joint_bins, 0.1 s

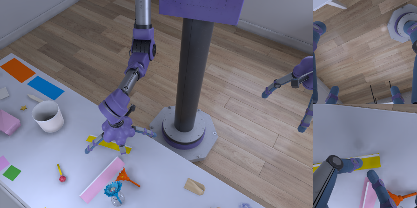R joints 21 -7 82 41 -130 18, 598 -206 777, 0 0 -100, 86 51 0, 20, tips 0 -20 179, 146 0 157, 0 20 179, -145 0 158. L joints -11 129 122 -80 71 -82, 444 406 1094, 0 0 -100, 0 -100 0, 195, tips 0 110 179, 110 0 179, 0 -110 179, -110 0 179. Camera 1083 86 1770, -59 -16 -79, -26 97 -1

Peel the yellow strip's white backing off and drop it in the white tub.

128 126 127 126 129 140 17 128 127 127 127 128 129 128 127 127 129 128 129 128 128 128 128 128 128 255 128 128 128 128 128 128 128 128 128 128 128 128
